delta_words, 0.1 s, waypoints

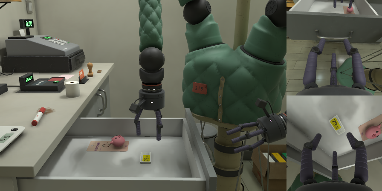R 25 375 857, 0 100 0, -100 0 4, 74. L 285 386 812, -93 37 3, -16 -47 87, 56. Camera 466, 0 28 96, 100 1 0

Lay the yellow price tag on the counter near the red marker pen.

R left 8 down 35 near 5 tipleft 1 L down 1 tipaway 0
